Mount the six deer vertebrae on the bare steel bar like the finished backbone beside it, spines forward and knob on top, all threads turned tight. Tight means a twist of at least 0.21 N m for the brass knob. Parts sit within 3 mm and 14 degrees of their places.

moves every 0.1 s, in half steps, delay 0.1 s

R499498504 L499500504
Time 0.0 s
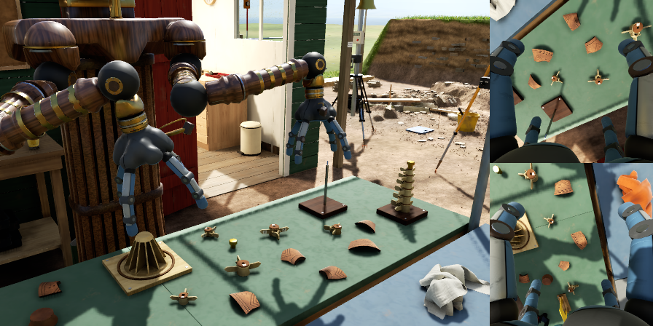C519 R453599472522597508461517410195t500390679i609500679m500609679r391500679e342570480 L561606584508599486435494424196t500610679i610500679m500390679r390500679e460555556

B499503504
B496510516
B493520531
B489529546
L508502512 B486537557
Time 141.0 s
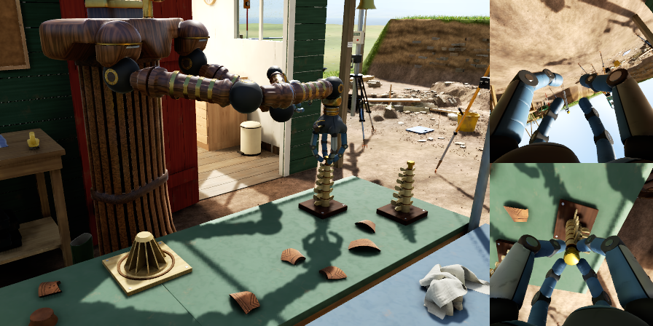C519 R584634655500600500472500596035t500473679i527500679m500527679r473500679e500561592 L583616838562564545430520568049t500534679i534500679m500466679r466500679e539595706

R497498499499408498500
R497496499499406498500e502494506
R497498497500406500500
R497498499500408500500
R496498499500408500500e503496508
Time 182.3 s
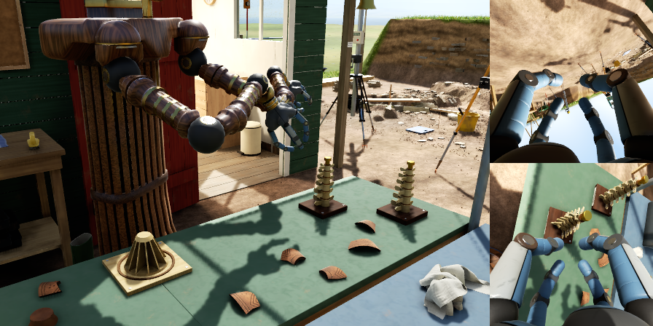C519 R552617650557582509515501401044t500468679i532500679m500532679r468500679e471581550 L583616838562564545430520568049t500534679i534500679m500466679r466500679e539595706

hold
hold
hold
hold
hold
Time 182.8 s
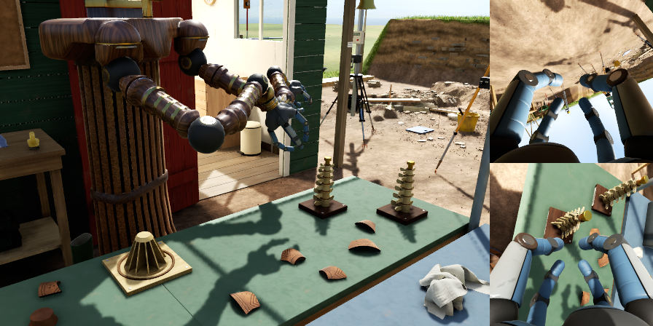C519 R552617650557582509515501401044t500468679i532500679m500532679r468500679e471581550 L583616838562564545430520568049t500534679i534500679m500466679r466500679e539595706

done
